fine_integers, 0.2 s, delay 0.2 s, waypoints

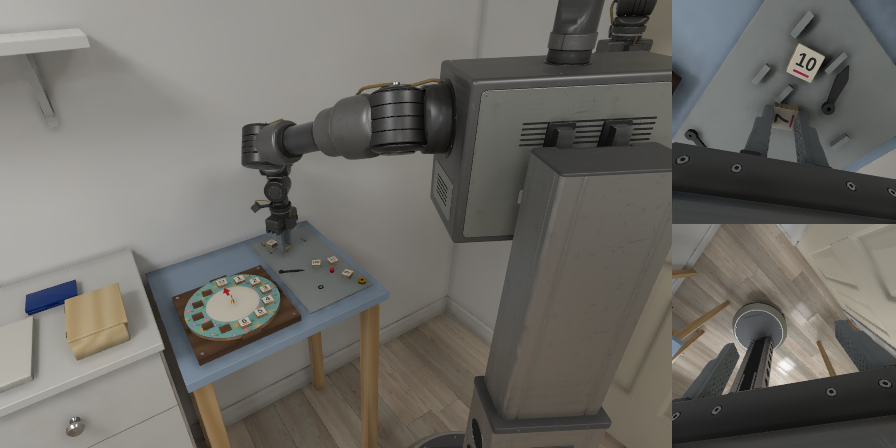R 454 -358 487, 0 0 -100, 0 -100 0, 110. L 510 538 26, 0 0 -100, 87 -50 0, 25. Camera -621 376 755, 86 -1 -50, -3 -100 -4
45367,-35777,48700,31413,-6,-1,11000,50952,53802,2570,-27160,-15760,9,2490

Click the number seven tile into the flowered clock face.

45369,-35784,48689,31413,-10,1,11000,47999,54875,7570,-28301,-13609,-33,0
